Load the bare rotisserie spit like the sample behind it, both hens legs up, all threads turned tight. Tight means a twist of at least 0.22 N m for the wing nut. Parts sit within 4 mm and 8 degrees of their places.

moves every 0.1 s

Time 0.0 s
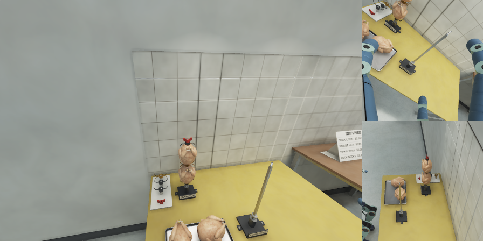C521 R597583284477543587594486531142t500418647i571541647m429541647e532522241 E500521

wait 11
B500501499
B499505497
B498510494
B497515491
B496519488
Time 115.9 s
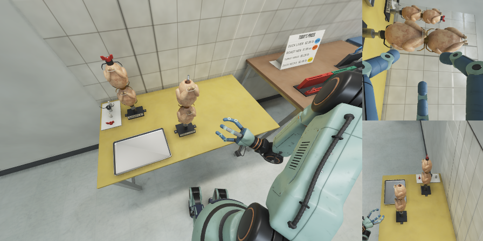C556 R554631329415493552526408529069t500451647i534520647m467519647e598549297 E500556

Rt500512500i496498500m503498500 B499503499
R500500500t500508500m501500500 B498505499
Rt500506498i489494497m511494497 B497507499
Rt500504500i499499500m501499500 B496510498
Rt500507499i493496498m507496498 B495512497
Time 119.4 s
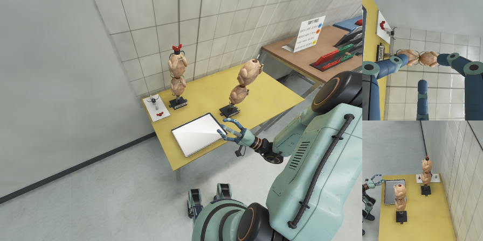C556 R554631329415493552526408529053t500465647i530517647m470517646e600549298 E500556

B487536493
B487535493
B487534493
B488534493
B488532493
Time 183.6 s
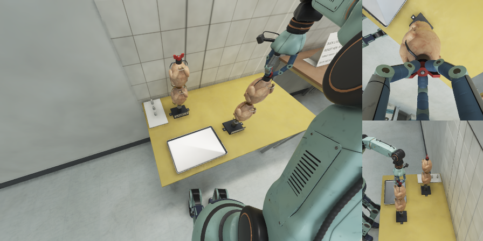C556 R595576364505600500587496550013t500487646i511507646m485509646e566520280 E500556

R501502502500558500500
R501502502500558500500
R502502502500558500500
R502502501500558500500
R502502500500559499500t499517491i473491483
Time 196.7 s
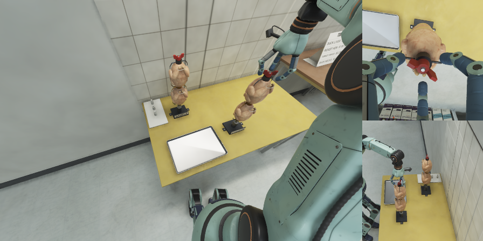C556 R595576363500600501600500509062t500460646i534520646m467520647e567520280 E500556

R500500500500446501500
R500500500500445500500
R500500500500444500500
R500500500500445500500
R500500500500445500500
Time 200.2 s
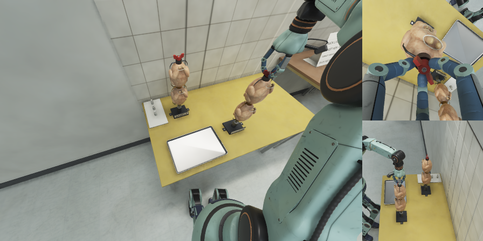C556 R595577364500600499407499462022t500479646i517510647m486508647e568521282 E500556

Rt500504500i496498500m505497499
Rt500504501i500501500m501500500
Rt500504500m500501499
Rt500505500i500501499
Rt500505500
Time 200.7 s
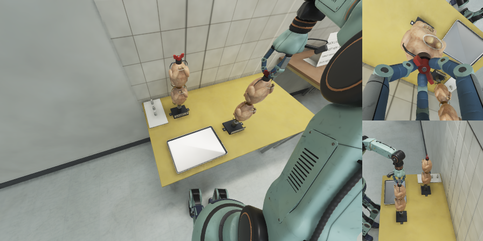C556 R595577364500600499407499462018t500485647i517510647m487508647e568521282 E500556

R500501500t500502499i496498498m504498498
R500502500500501500500t500512493i482489490m518489489
R501502499500520500500t500521486i470482479m529483478
R501502499500543499500t500526482i466480473m533481472
R501501500500555499500i465481473m532482473
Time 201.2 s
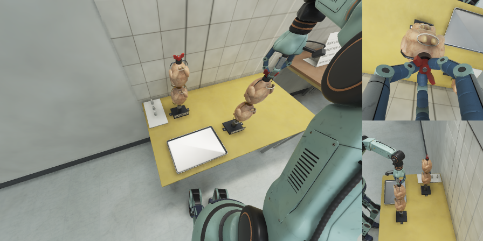C556 R596577364500600500400500493012t500488645i516509646m490506645e568521282 E500556

R501501500500558499500t500525484m531483474
R501501499500558499500
R501501499500557500500
R500501499500557500500
R500501499500558499500
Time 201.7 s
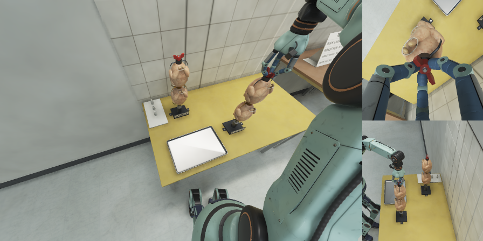C556 R596577363499600500447500585012t500488645i516509646m490506645e568521281 E500556

R499501498500558499500
R499501498500558499500
R499501499500557499500
R499501500500557500500
R499501500500558500500
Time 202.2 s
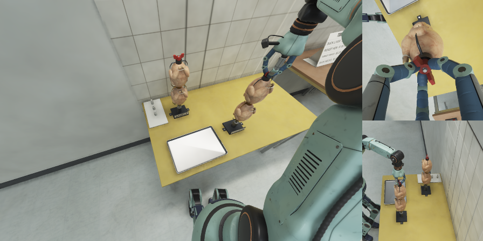C556 R596577363500600500560500580012t500488645i516509646m490506645e568520280 E500556

R499501499499558499500
R498501500499558499500
R498501500500558500500
R499501500500558500500
R499501501500557500500
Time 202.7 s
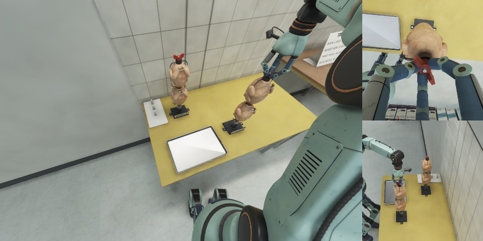C556 R595577362500600500598500482012t500488645i516509646m490506645e567520280 E500556

R499501502499557499500i464482472m531484474
R499501501499558499500
R500501501500559500500
R500501501500558500500t501524484i465482473
R501501502500557500500
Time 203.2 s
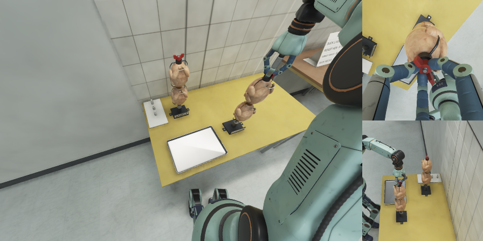C556 R594577363500600500540500408012t500488645i516509646m490506645e567520281 E500556

R501501502500556499500
R500501501500539500500
R500501500500515500500
hold
R500501500500500500500t501524484m532485474
hold
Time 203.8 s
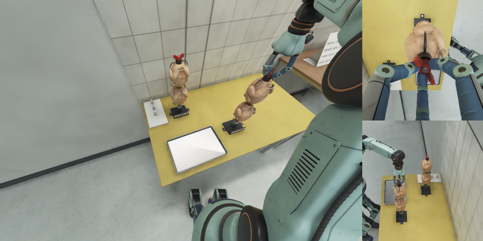C556 R595577363500600500485500401012t500488645i516509646m490506645e567521281 E500556

Rt501521487i469484478m528487479
Rt500509495i485493493m513494493
Rt500499500i500500501m499500500
Rt500497500i502501500m498501500
Rt500496500i504502500m497502500
Rt500484500i512507499m486508500
Rt500473501i522513500m475515500
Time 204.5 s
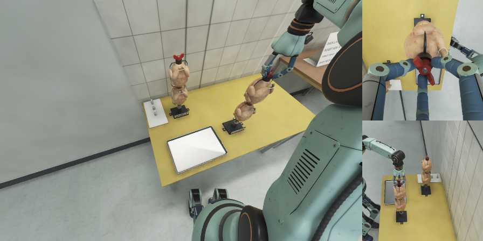C556 R595578363500600500485500401032t500477646i524514646m481511646e567521281 E500556

Rt500479501i515509500m481511501
Rt500490501i506504501
Ri499500500
R500500500500499500500
R502499499500488500500
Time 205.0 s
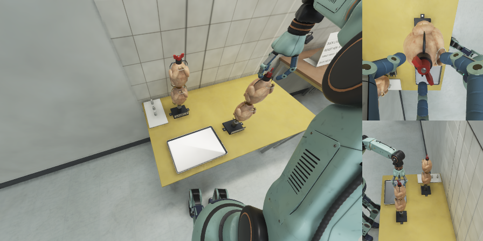C556 R595578363500600500485500401062t500461647i534520647m466520647e567521281 E500556

R503498498500474500500
R502498498500459501500
R501499499500448501500
R500500500500443500500
R500500501500442500500
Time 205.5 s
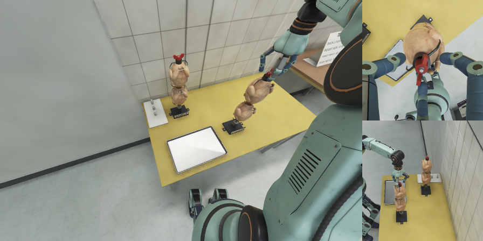C556 R595577363500600500569500427062t500461647i534520646m466520647e568520281 E500556

R500500500500442501500
R500500500500442501500
R500500500500442501500
R500500500500442501500
R500500500500442500500
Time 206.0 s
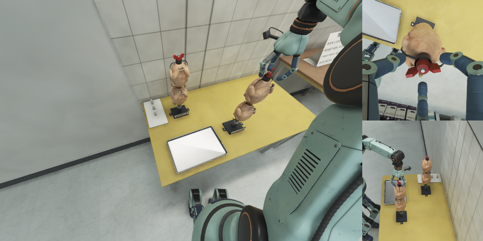C556 R595577363500600500599500517062t500461647i534520646m466520647e568521281 E500556

R500500500500442500500
R500500500500442501500
R500500500500443501500
R500500500500442501500
R500500500500442500500
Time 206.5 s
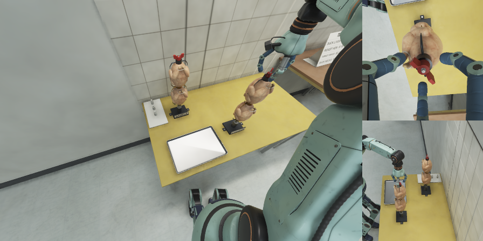C556 R595577363500600500530500596062t500461647i534520646m466520647e568520281 E500556

R500500500500442500500
R500500500500442501500
R500500501500442501500
R499500501500444500500
R498500501500462500500
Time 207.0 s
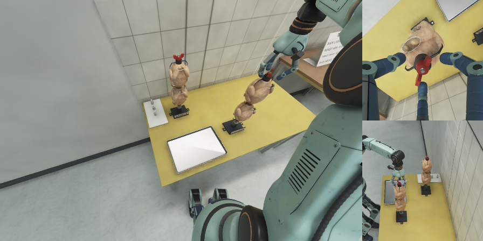C556 R595577363500600500424500565062t500461647i534520646m466520647e568521281 E500556

R499500500500485500500
R500501500500497500500
hold
R500500500t500504500i497498500m503498500
Rt500505500i496497500m504498500
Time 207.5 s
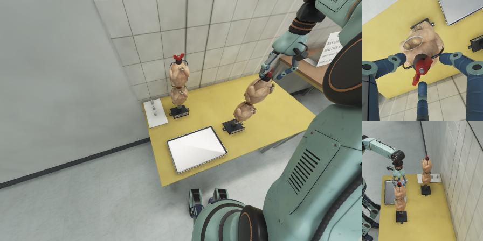C556 R595577363500600500420500560059t500463647i533519646m467519647e568521281 E500556

R499499501t500505500m504498500
R499499501500499500500t500505500i496498500m504498500
Rt500505500i496498500m504498500
Rt500505500i496498500m504497500
Rt500505500i496498500m504497500
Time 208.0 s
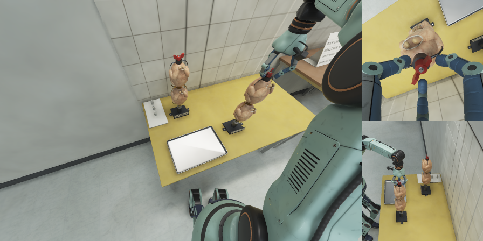C556 R595577363500600500420500559045t500471647i527516646m473516647e568521281 E500556

Rt500505500i496498500m504498500
Rt500505500i496498500m504498500
Rt500505500i496498500m504498500
Rt500505500i496498500m504498500
Rt500505500i496498500m504498500
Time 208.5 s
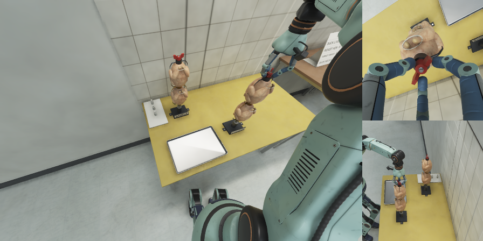C556 R595577363500600500420500560031t500479647i521513646m479513647e568521281 E500556

Rt500505500i496497500m504498500
Rt500505500i496497500m504497500
Rt500505500i496497500m504497500
Rt500501500i496498500m504497500
Ri496498500m504497500
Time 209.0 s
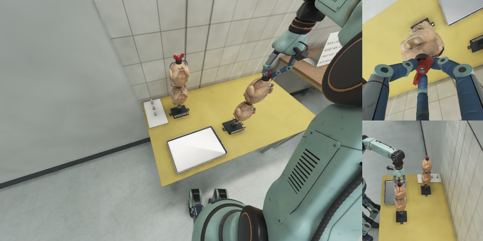C556 R595577363500600500420500560021t500483647i516510647m483510647e568521281 E500556

Ri495497500m500500499
Ri495497500m499501500
Ri495497499
Ri494496499
R500502500
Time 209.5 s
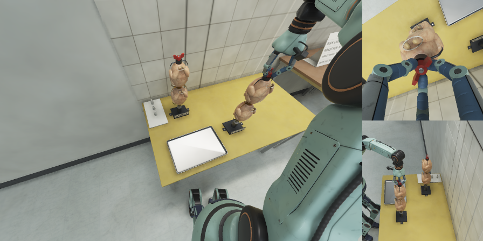C556 R595577363500600500420500560019t500482647i512508648m483510647e568521281 E500556

R500503500500501500500t500502499i499498499m501499499
R500502501500514500500t500512495i488492493m512493494
R501502501500531500500t500522488i476485482m525485484
R501502501500545500500t500531480i466479469m533480473
R501501501500554499500t500529481m531480475
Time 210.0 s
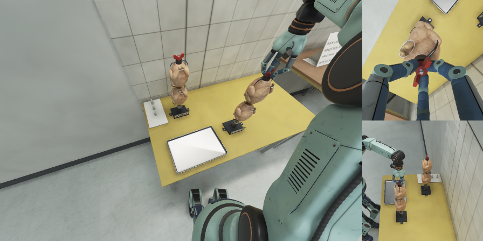C556 R595577364500600500451500587013t500484646i510507646m487509645e568521281 E500556

R502501501500557499500m530480475
R502500500500558500500
R502500499500558500500t500528482
R502500499500558499500
R501499499500559499500
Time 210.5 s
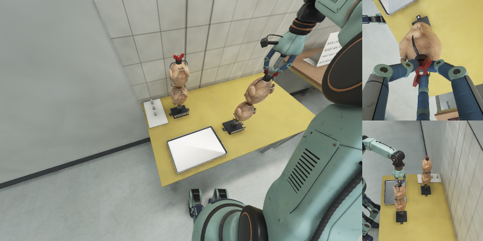C556 R596577364500600500554500584013t500485646i510507646m487509645e568521281 E500556

R501499499500557500500
R501499500500538500500
R500499500500515499500
Rt500525485i472481476m525482480
R500499499500500500500t500521489i477483482m520484486
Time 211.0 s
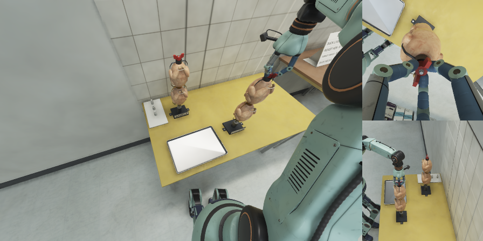C556 R596577363500600500591500542013t500484646i510507646m487509645e568521281 E500556

hold
R500499500500512500500m520484485
R500499500500534500500
R499499499500549499500
R499500499500554499500
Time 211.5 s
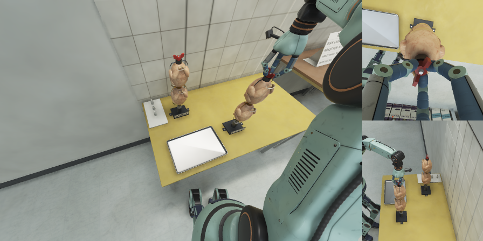C556 R596577363500600500600500499013t500484647i510507646m487508646e568521281 E500556

R499499499500542500500t500524486i474481478m524483482
R500499500500520500500t500527483i471480474m527481478
Rt500522488i477483482m521484485
Rm520484485
Rt500523487i476482480m522483483
Rt500526484i473480476m525481480
R500499499t500525485i474481478m524482481
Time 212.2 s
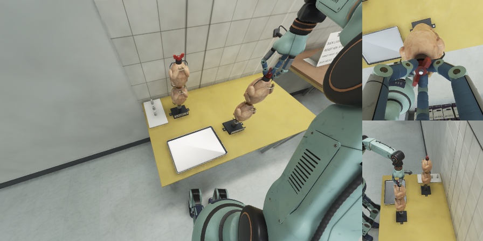C556 R596577363500600500592500462013t500484647i510507646m487508645e568521281 E500556

Rt500522488i477483482m520484485
hold
hold
R500498499500523500500
R500498499500546499500
R500498499500554499500
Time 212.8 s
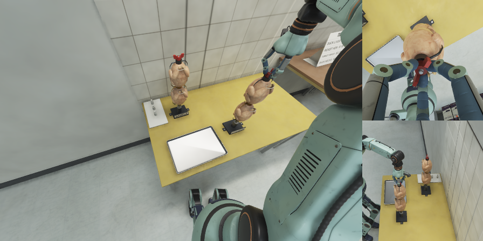C556 R596577363500600500567500426013t500484647i510507646m487508646e568520281 E500556

R500498499500551500500i478482482m520483485
R500498499500532500500
R500498499i477483482
Rt501524486i475483480m521482484
Rt501527484i472481477m523481481
Rt501529482i469480473m526479477
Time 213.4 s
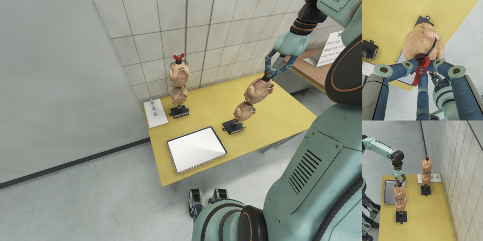C556 R596577363500600500535500406013t500483647i511506646m487508645e568520280 E500556

Rt501530480i468479471m527478475
Rt501530480
R500497499
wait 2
R499497499500515500500
R499497498500529500500
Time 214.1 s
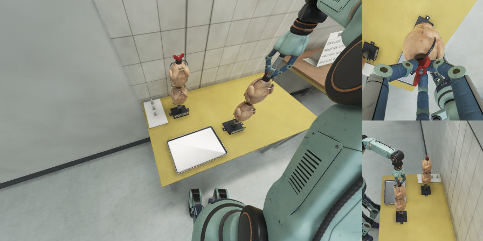C556 R596577363500600500532500405013t500484647i510506646m487508645e568520280 E500556

R499497498500533500500
R499497499499532500500
R499497499499520500500
Rt501530481m526477476
R500497499500501500500
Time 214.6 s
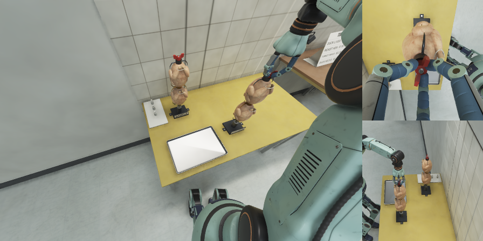C556 R595577362500600500485500401013t500484647i511505646m488509645e567520280 E500556

R500497499
Rt501523487i474484480m521484484
Rt500508497i490494495m507493496
Rt500499500i501500500m499500500
Rt500497500i502501500m497501500
Rt500496499i504502499m495502499
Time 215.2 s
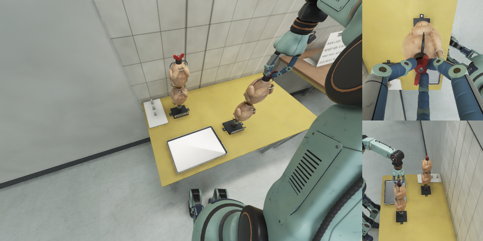C556 R595576362500600500485500401017t500480648i513506647m487510646e568520280 E500556

Rt500485499i517511499m483508500
Rt500478499i521513500m478511501
Rt500484500i517511500m484508501
Rt500493500
hold
